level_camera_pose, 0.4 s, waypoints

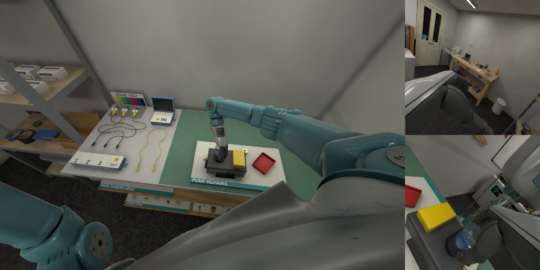R 87 605 398, 0 100 0, 16 0 -99, 64, tips 16 7 124, 21 87 125, 4 86 125. L -538 215 95, -68 48 55, 62 0 78, 96, tips 15 12 123, 21 -106 124, 4 -106 125. Base. Head -26 51. Camera 1572, 0 78 63, 100 0 0
R522651350500600500516500401064t500500500i500500500m500500500 L365554274432548555562500578096t500500500i500500500m500500500 B500500500 E500500

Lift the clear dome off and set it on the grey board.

R522651349500600500439500421062i500499500 L366554274
